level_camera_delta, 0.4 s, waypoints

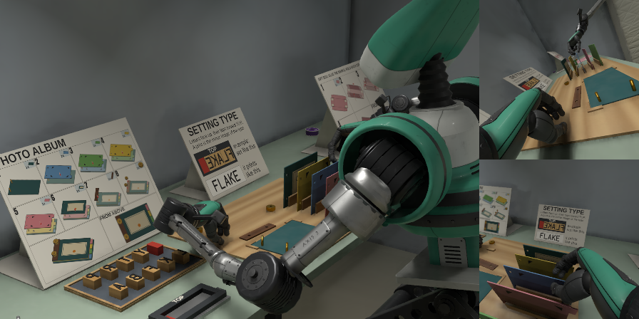R 270 618 1913, -42 83 -37, -77 -11 63, 15, tips 15 32 124, 23 62 126, 7 62 125, -10 40 66, -22 39 60. L -41 716 1623, 33 86 39, -27 48 -83, 12, tips 15 -34 124, 21 -61 126, 4 -61 125, -12 -61 122, -28 -64 109. Base. Camera 1522, 0 31 95, 100 0 0

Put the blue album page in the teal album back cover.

R500513500500500500501t500500500i500500500m500500500r500500500l500500500 L501509500500500500503t500504502i500500500m500500500 B500500500
